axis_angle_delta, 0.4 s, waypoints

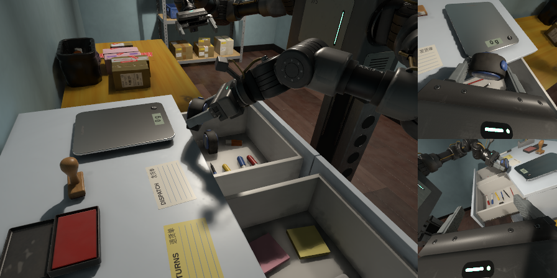R 487 -209 352, 0 96 -27, 99 -4 -13, 110. L 621 199 259, 67 -46 -58, -57 -82 0, 71. Camera 794 767 602, -28 -77 -58, -95 33 2

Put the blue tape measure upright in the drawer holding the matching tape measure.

right position: 0.0 0.0 0.0
left position: -10.0 -6.2 -8.6; rotation: 0.09 0.09 -0.99 29.0; gripper: 5.7
